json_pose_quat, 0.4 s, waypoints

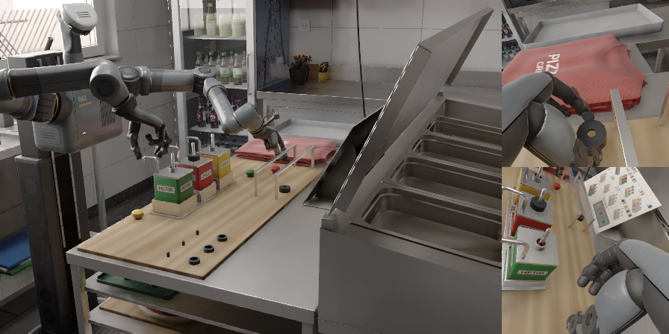R 528 -279 233, -2 -2 -100, 58 81 -3, 36, tips 17 21 124, 26 73 125, 6 73 125, -13 40 66. L 642 359 64, 42 13 -90, 28 -96 -1, 17, tips 16 -23 123, 26 -69 125, 6 -44 65, -13 -41 58. Base. Camera 1389 -1451 649, -41 86 -31, 90 43 -2
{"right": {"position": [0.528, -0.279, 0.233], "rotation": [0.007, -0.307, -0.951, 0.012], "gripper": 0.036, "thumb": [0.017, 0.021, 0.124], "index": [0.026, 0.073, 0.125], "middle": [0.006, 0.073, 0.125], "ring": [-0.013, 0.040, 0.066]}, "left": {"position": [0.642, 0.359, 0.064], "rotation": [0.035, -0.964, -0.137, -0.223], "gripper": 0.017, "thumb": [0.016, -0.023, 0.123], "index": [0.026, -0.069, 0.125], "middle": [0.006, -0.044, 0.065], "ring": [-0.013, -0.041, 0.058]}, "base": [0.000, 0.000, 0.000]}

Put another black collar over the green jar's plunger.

{"right": {"position": [0.528, -0.280, 0.233], "middle": [0.006, 0.073, 0.124]}, "left": {"position": [0.616, 0.285, 0.111], "rotation": [0.002, -0.976, -0.010, -0.219], "gripper": 0.003, "thumb": [0.018, -0.033, 0.121], "index": [0.025, -0.060, 0.122], "middle": [0.006, -0.045, 0.064], "ring": [-0.013, -0.042, 0.057]}}
